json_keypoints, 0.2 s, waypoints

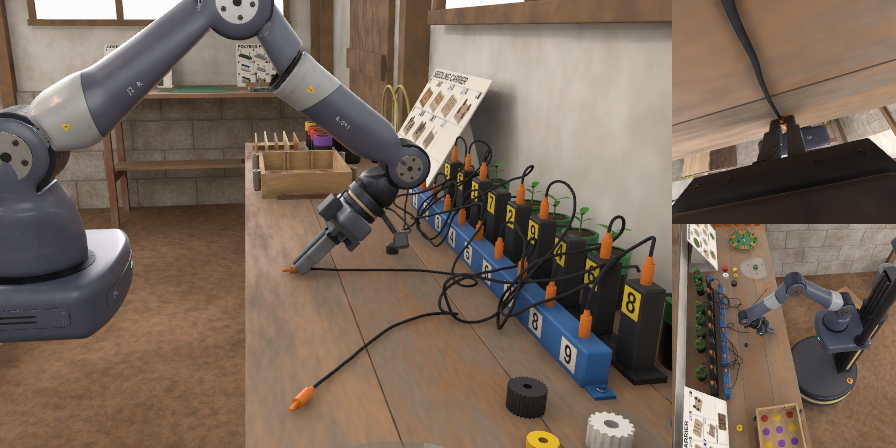R 455 14 16, -71 -1 -70, 2 -100 0, 10. Base. Camera 391 -924 373, 12 95 -30, 99 -12 0
{"arm": {"points": [540.2, 15.5, 99.9, 454.5, 29.1, 15.5, 455.1, -1.3, 15.5]}, "base": [0.0, 0.0, 0.000]}

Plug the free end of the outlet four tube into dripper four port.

{"arm": {"points": [535.5, 14.4, 127.9, 455.6, 22.8, 38.2, 455.9, 2.8, 38.3]}, "base": [0.0, -0.1, 0.000]}
